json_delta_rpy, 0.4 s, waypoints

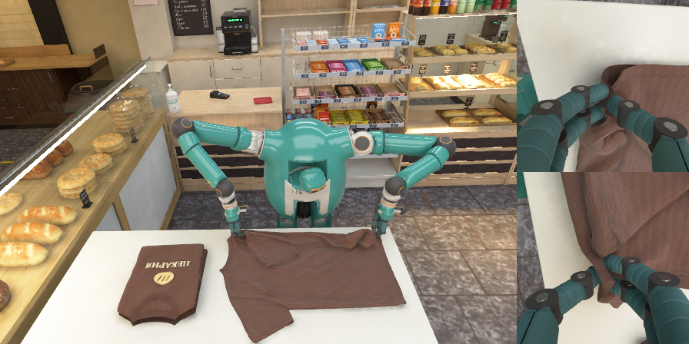R 269 -301 901, 2 16 -99, 100 -1 1, 0, tips 0 -7 146, 12 9 148, -12 7 147. L 272 284 899, 1 -16 -99, 100 0 1, 0, tips 0 11 145, 12 -3 146, -12 -3 148. Base. Camera 1369 -116 1910, -84 -6 -54, -4 100 -5

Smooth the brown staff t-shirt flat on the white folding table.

{"right": {"position": {"x": 7.0, "y": -0.5, "z": 16.7}, "rotation": {"roll": -0.9, "pitch": -0.7, "yaw": 0.1}, "thumb": {"thumb_x": 0.0, "thumb_y": 29.9, "thumb_z": -18.7}, "index": {"index_x": 0.0, "index_y": -25.1, "index_z": -13.0}, "middle": {"middle_x": 0.0, "middle_y": -23.1, "middle_z": -11.7}}, "left": {"position": {"x": 6.4, "y": 0.3, "z": 15.8}, "rotation": {"roll": 1.1, "pitch": -0.2, "yaw": 0.2}, "thumb": {"thumb_x": 0.0, "thumb_y": -13.3, "thumb_z": -6.2}, "index": {"index_x": 0.0, "index_y": 8.1, "index_z": -4.1}, "middle": {"middle_x": 0.0, "middle_y": 13.2, "middle_z": -6.2}}, "base": {"forward": -0.1, "left": -0.2, "turn_left": 0.0}}
